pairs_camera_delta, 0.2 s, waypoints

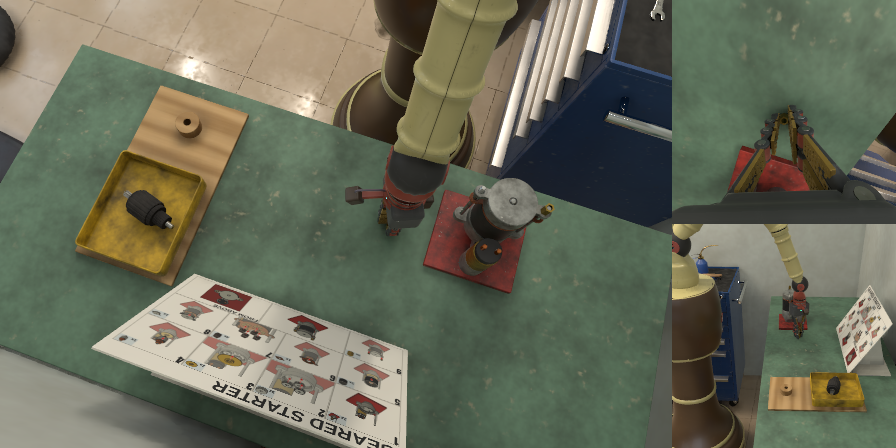R 105 0 914, -2 29 96, -8 -95 28, 13. Base. Camera 1741, 1 -28 -96

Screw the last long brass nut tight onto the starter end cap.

position x=+0 y=+1 z=+1 rotation rx=+0.1 ry=+0.0 rz=+0.0 grip=-13 | base forward=+0 left=+0 turn_left=+0.0
